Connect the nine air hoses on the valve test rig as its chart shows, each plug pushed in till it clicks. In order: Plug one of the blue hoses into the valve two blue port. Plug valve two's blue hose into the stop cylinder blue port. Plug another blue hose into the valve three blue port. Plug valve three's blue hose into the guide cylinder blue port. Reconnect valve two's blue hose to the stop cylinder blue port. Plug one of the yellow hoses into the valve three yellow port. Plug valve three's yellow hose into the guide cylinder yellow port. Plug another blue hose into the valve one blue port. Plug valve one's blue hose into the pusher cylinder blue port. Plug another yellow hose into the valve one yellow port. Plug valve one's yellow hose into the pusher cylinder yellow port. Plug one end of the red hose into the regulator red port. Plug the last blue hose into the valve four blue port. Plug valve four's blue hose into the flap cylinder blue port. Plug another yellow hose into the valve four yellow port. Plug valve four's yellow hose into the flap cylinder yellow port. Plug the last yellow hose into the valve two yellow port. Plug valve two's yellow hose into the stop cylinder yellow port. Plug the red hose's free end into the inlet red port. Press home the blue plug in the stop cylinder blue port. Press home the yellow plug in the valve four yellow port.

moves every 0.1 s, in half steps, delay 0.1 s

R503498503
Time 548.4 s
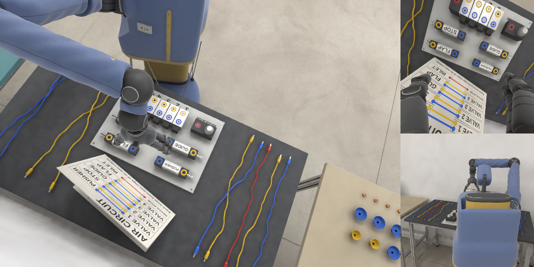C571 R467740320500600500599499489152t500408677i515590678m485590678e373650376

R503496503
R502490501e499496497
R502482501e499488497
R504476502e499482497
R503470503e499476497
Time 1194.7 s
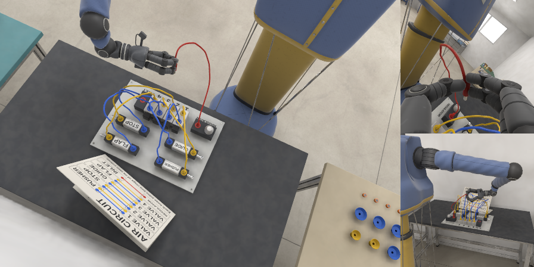C571 R491728401598510482491442419001t500485658i515506661m485513660e439650513

R426544558513524473500
R439540546511520479500
R454534531511514485500e503510508
R465528522510512487500e504512506
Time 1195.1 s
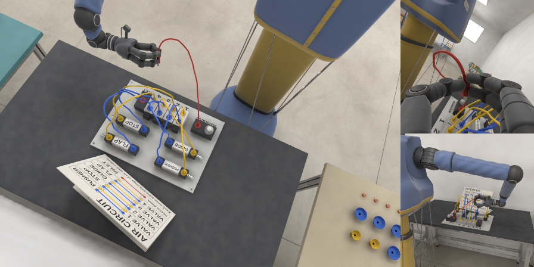C571 R476737412594496467469452418001t500485658i515506661m485513660e442653519

R465528520509512489500
R467532521509512489500
R468532515509512489500
R466532514511512489500
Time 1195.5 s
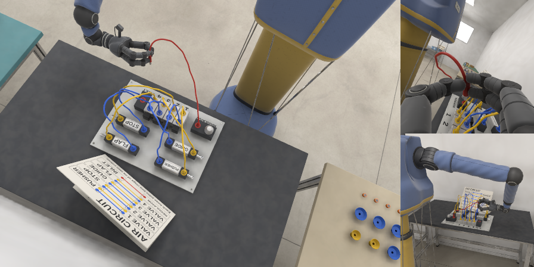C571 R468743416591491459459461418001t500486657i515506662m485513660e443658522

R465532516511510489500
R462540512513512490500
R461550505517512490500e508548490
R459560504522514490500
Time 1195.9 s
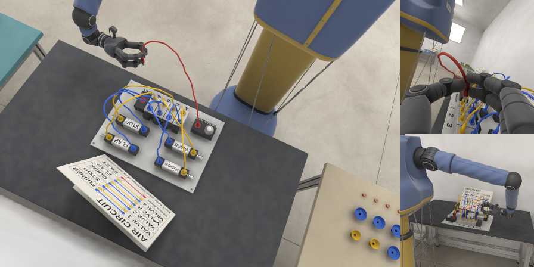C571 R459751418586488451450471418001t500486657i515506662m485513660e445666522

R459564494527516492500
R462568482532516496500
R475572468535514500500
R488568456535514500500
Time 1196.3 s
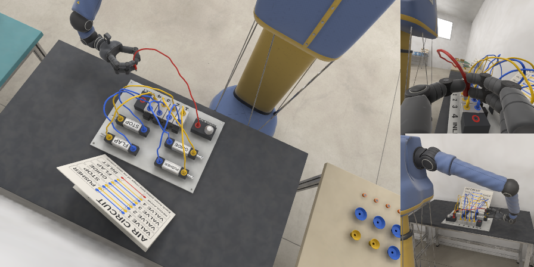C571 R449766416580495441440491420001t500486657i515506662m485513660e448678520

R508566440527512498500
R527562427515506500500
R536548424
R541532433
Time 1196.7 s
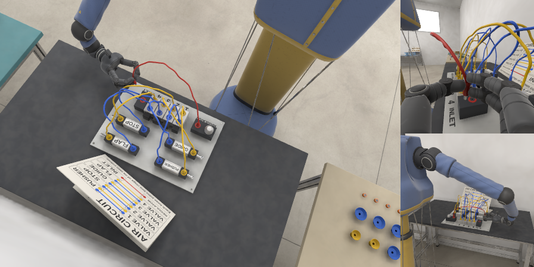C571 R451781403577503436436504423002t500485657i515507662m485513660e452693514

R541520450501502503500
R536510467t500517490i500484489m500484492
R522504483
hold
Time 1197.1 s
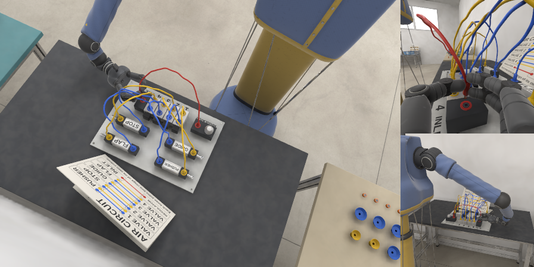C571 R458785393576504436435504424002t500485658i515506662m485513660e455700513

hold
hold
hold
hold
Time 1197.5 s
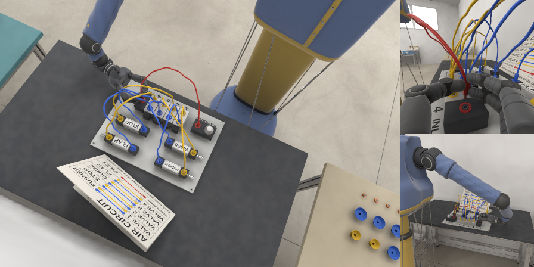C571 R458786393576505435435504424002t500486658i515506662m485513660e455700513

R506494500
R509494499
R509494499
hold
hold
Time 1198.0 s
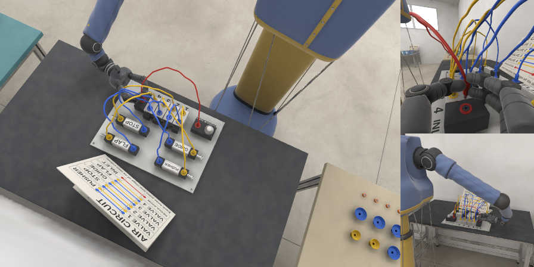C571 R459785392576505435435504424001t500486658i515506662m485513660e455700514

hold
hold
hold
hold
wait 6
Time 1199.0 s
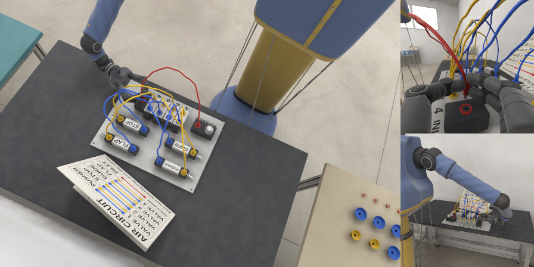C571 R459785392576505435435504424001t500486658i515506662m485513660e455700514

hold
hold
hold
hold
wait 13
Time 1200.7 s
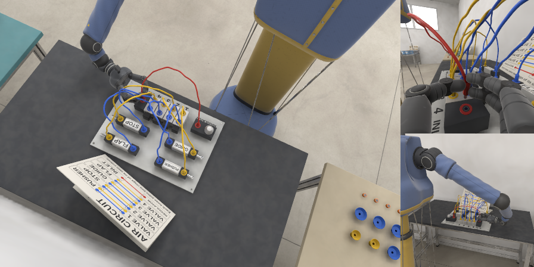C571 R459785392576505435435504424001t500485658i515506662m485513660e455700514

hold
hold
hold
hold
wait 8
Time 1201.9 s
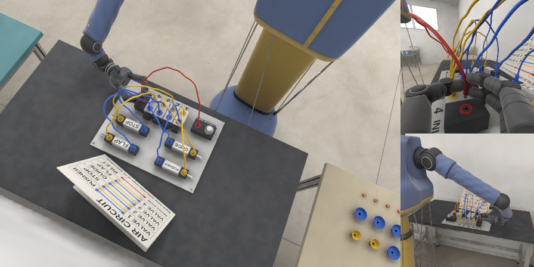C571 R459785392576505435435504424001t500486658i515506662m485513660e455700514

hold
hold
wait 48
R504498502501500507500
R503502503503500514500
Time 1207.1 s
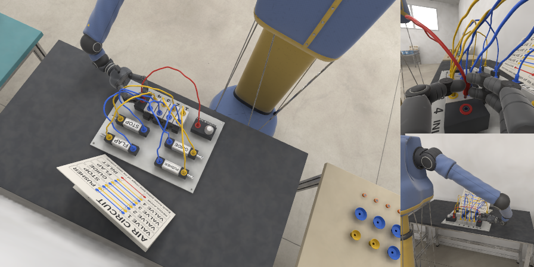C571 R459786392576505435435504424001t500486658i515506662m485513661e455700515

R502504505505500519500
R500504504505500519500
R500502504505500519500
R501504503505500519500
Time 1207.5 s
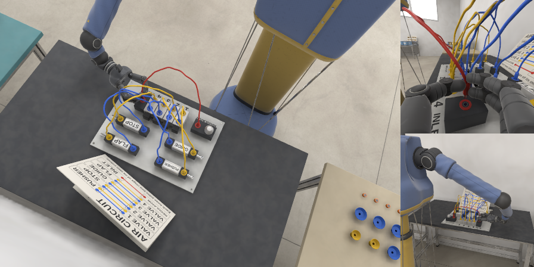C571 R458787393575516436435498424001t500486658i515506662m485513661e455696518

R501506503
R504510502
R504510502
R504508502
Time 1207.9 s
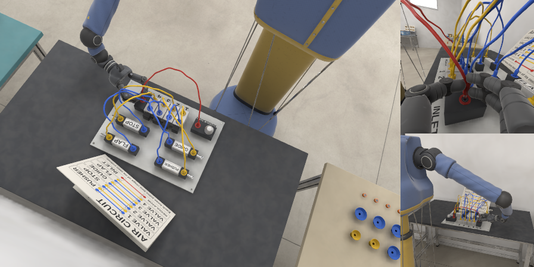C571 R458790393574522436435495424001t500486658i515506662m485513661e455695519

R504506502
R504506500
R504506502
R504506502
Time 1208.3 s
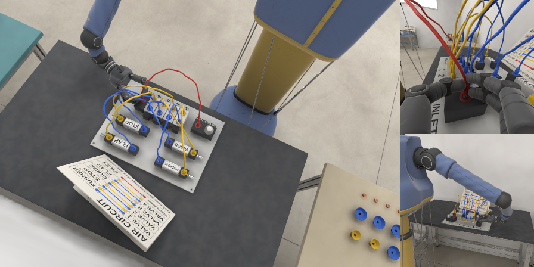C571 R458791393574522436435495424001t500486658i515506662m485513661e455696518

hold
R504502500
hold
hold
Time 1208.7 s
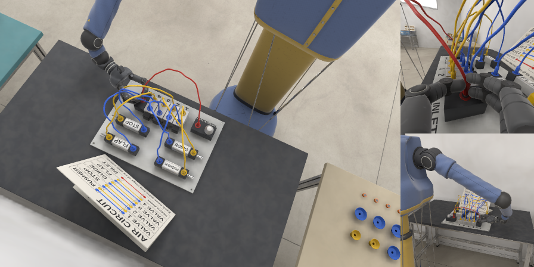C571 R458792393573523436435495424001t500486658i515506662m485513661e455697518

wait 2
Rt500517489i500484489
Rt500512492i500490492m500488493
Rt500502498i500503496m500499497
Rt500493500i500513498m500507499
Rt500492501i500513498m500508500
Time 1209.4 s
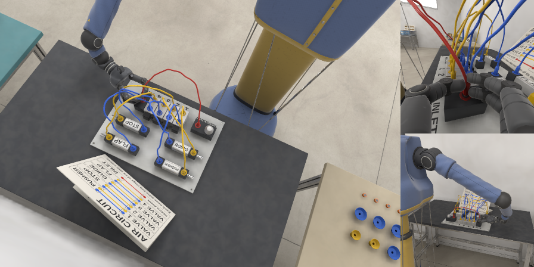C571 R458792393573523436435495424005t500485657i515511662m485514660e455697518

Rt500491502i500511498m500509501
Rt500496501i500506500m500504501
Rt500499500i500501500m500501500
Rt500501500
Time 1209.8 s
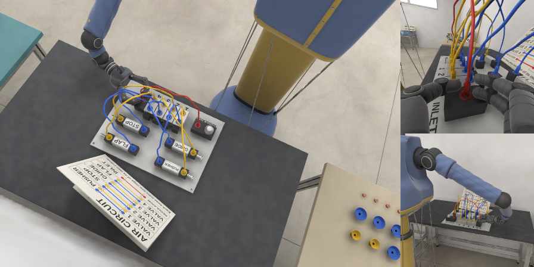C571 R458793393574523436435495424023t500476659i515522660m485522660e455697518

R504496500498500495500m500499500
R505496498495500487500
R506498496493500482500
R506498496493500482500
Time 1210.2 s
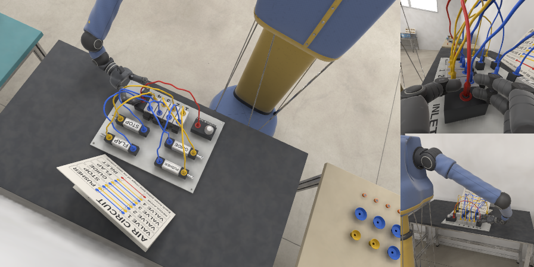C571 R458792393575517436435497424021t500477659i515521660m485521660e455700514

R505498498495500487500
hold
hold
hold
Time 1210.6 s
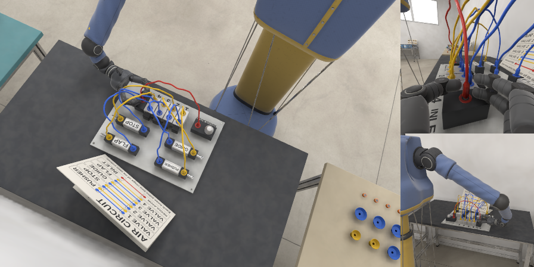C571 R459792393576509435435500424021t500477659i515521660m485521660e455702512

hold
Rm500499500
R504498502t500505500i500496501m500495500
R506498502
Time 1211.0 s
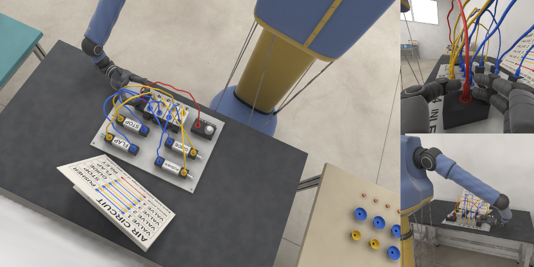C571 R459792393576509435435500424021t500478659i515521660m485521660e455702512

Ri500495500m500495500
Rt500503500i500495500m500495500
Rt500498500i500495500m500499500
Ri500495500
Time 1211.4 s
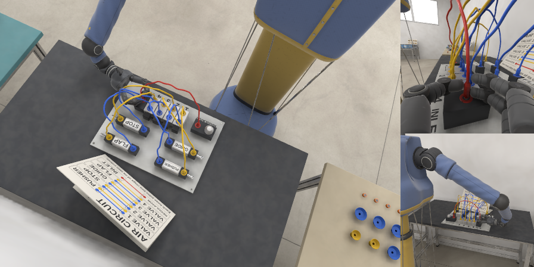C571 R459792393576509435435500424011t500482659i515515660m485516661e455702512

Ri500495500
Ri500495500
Ri500495500m500500499
Ri500494500
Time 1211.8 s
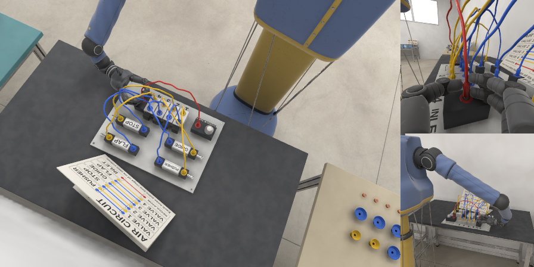C571 R459792393576509435435500424011t500480659i515510661m485516660e455702512

Ri500494500
Rt500502499i500499499
Rt500510496i500494496m500494498
Rt500515493i500490493m500490496
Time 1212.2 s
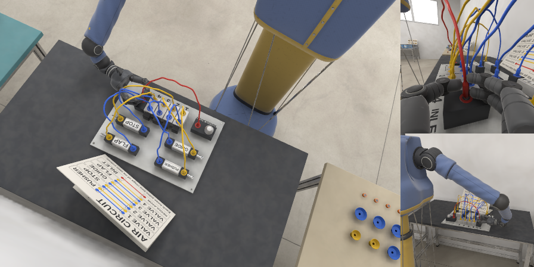C571 R459792393576509435435500424010t500480659i515508661m485516660e455702512

Rt500511495i500491495m500492497
Rt500512493i500490494m500491496
Rt500513493i500489494m500490496
hold
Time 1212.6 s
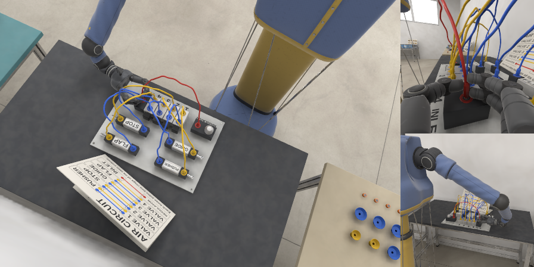C571 R459792393576509435435500424005t500483658i515507660m485514659e455702512

hold
Ri500489494m500490495
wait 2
R504500500
R504504500
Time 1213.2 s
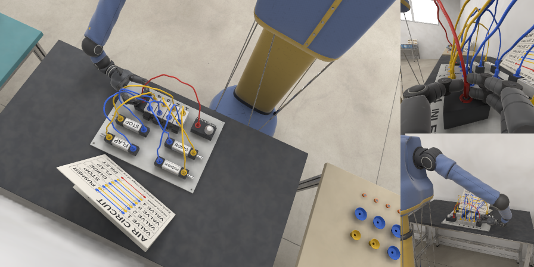C571 R459792393576509435435500424005t500483658i515507660m485514660e455702512

R504508500t500514492i500488493m500489495
R504512500t500516491i500486492m500488494
R504516502t500517489i500485491m500487493
R506518502t500518489m500486493
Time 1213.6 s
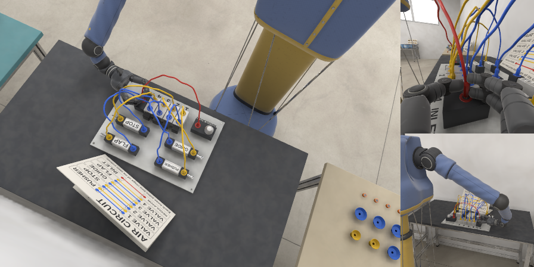C571 R459793393576509435435499424004t500483658i515507660m485513659e455702510

R506514500i500485491
R506512502
hold
hold
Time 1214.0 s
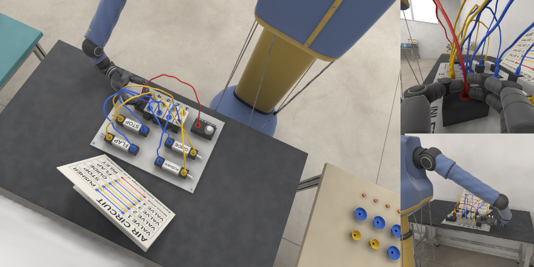C571 R459794393576509435435499424004t500483658i515507660m485513659e455703510

R506506502
R506500502
R506496502
R506492502
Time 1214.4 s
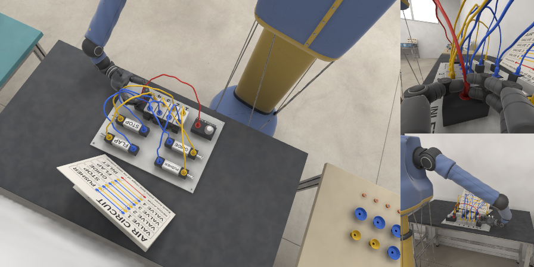C571 R459794393576510435435499424004t500483658i515507660m485513659e455703511

hold
hold
hold
hold
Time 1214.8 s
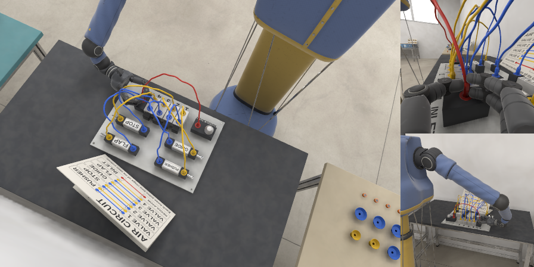C571 R459794393576509435435499424004t500483658i515506660m485513659e456703511

hold
hold
R506498500
R506502500
hold
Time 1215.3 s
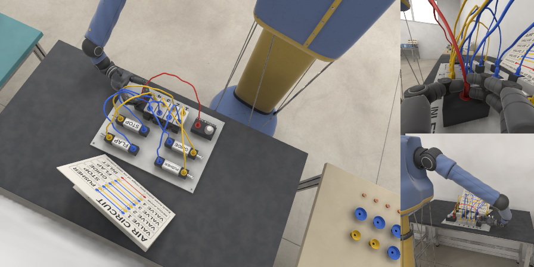C571 R459794393576509435435499424004t500484658i515506660m485513659e456703511

R506500502
Rt500512492i500492494m500491495
Rt500501498i500506498m500501498
Rt500493501i500514500m500508500
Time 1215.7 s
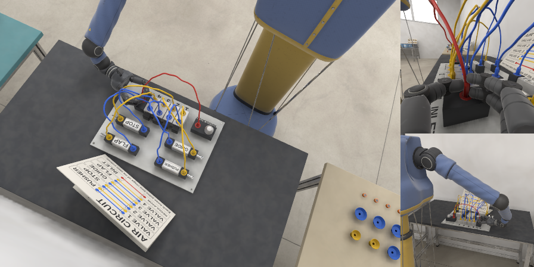C571 R459794393576509435435499424006t500483658i515508660m485514659e455703511

R504498500t500492501i500515500m500509501
Rt500492502i500513501m500509502
Rt500497500i500505501m500507502
Ri500501500m500505501
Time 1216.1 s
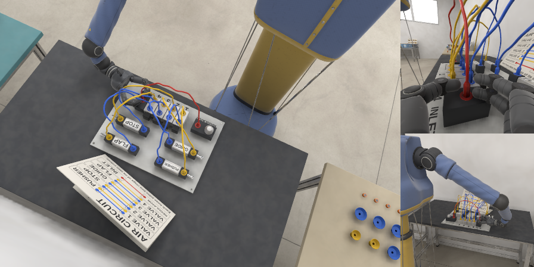C571 R459794393576509435435499424026t500475659i515524660m485522660e456703511

R504498502t500500499i500500499m500505501
R497494507i500500499
R487488514
R471482527
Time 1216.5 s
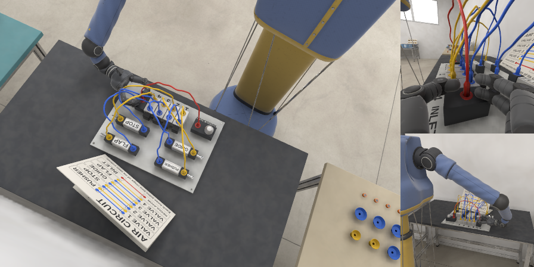C571 R457793394576509435435499424027t500475658i515523659m485527661e455701511

R460478539m500498499
R446470551m500497499
R439462557t500495500i500505500m500502499
R443442558502500501500t500488502i500514504m500511503
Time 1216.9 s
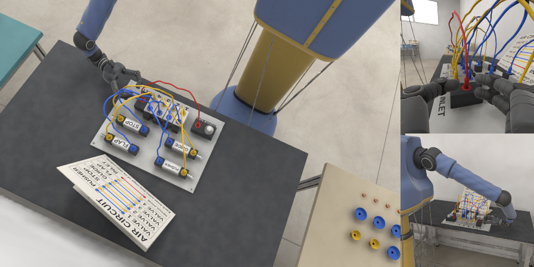C571 R446788404575509435435499424028t500474658i515524659m485525660e450693510

R460428555503500503500t500485508i500515508m500514508
R468424560509498510500t500488508i500512508m500511508
R469428569513498516500t500494506i500506505m500506505e486406553
R467434577516498520500m500502502
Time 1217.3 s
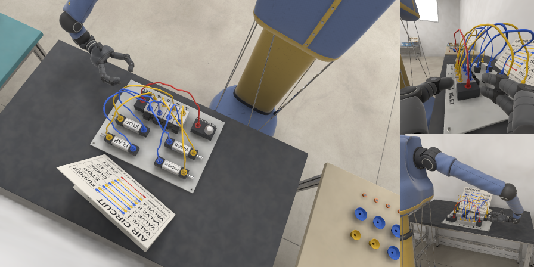C571 R436774417575518436435499424059t500459666i515540668m485540668e448676521

R468442582517500520500t500499501
R467448584517500520500
R468452586517500520500
R474460576515500517500
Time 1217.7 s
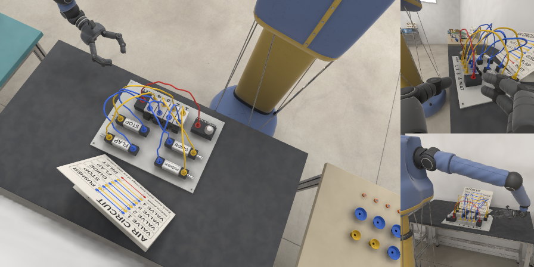C571 R427764434571537439435500424060t500458668i515541669m485540669e448655534

R484470565512498514500
R487478551507498509500
R492484536504500506500
R500490520503500503500
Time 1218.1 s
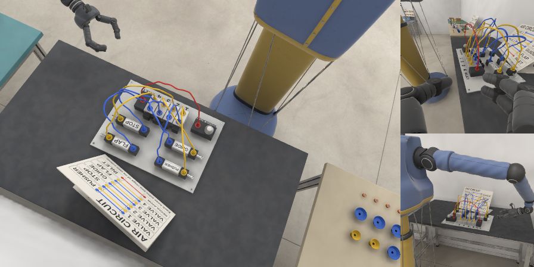C571 R423760445568545442435499424060t500458668i515541669m485540669e449646538

hold
hold
hold
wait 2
R508498501
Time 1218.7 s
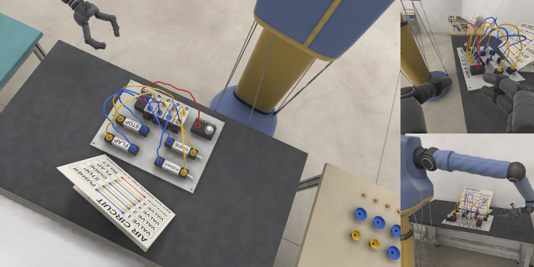C571 R423760446568546442435500424060t500458668i515541669m485540669e450645538

R511498500
hold
hold
hold
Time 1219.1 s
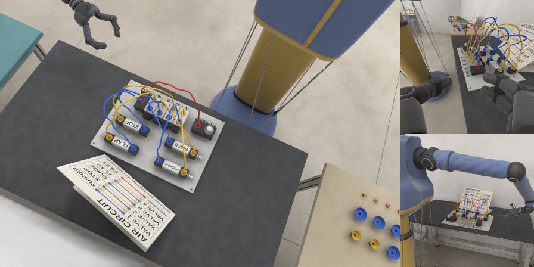C571 R423760446568546442435500424060t500458668i515541669m485540669e450645538

R508486492497504492500t500506495i500491492m500492492
R509476484495510485500t500513491i500488491m500488491
R511472479494512484500t500511492i500489493m500489493
R511472479493510486500i500491498m500491498
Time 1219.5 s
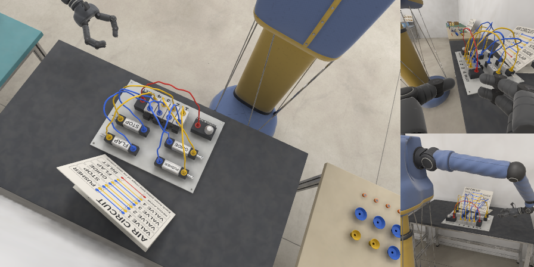C571 R424756443568539438432503427039t500469660i515530660m485530661e450643539

R509472478494508489500t500502499i500495500
R506474474494510489500t500502500i500496500m500496500
R507472473492510488500t500503501
R508466464490510487500t500504500
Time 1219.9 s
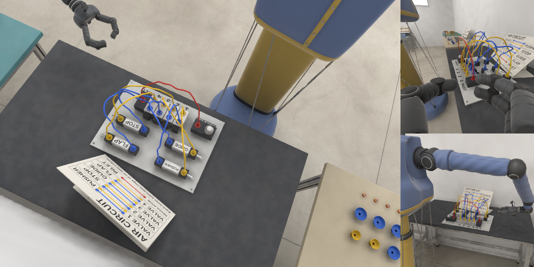C571 R425751438568530433428506430030t500472659i515524660m485524660e451639541

R507462453490510487500
R507462447490510487500
R507458431488510488500
R508452414487510490500
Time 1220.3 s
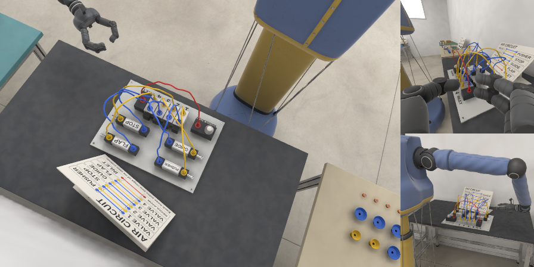C571 R426743426566520428425508434027t500474658i515524660m485524660e451640541

R510452404486506492500
R510452398486504496500e487544475
R509454397488500503500
R510450385488498508500
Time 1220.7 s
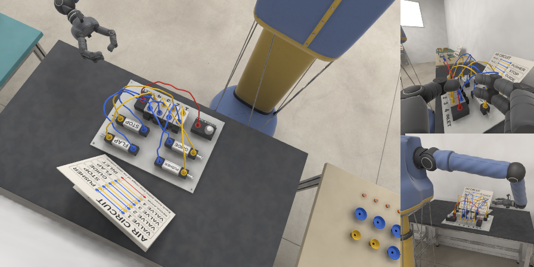C571 R427736410565513425424505435027t500474658i515524660m485524660e450646539

R515446367486494512500
R515448365489490515500
R516456381492488518500
R511464401494486519500e474536428
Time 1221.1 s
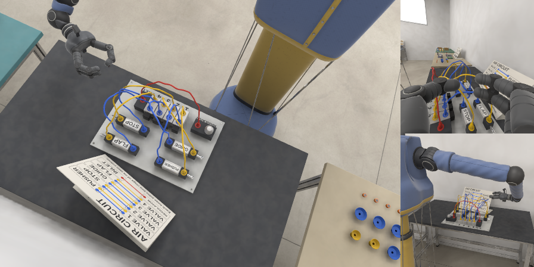C571 R429727385568513428428494431027t500474658i515524660m485524660e445653528

R512468410495484522500e474538417
R513474417494482524500e472532406
R516474422495482526500e468520400
R516478426497480527500e470506392
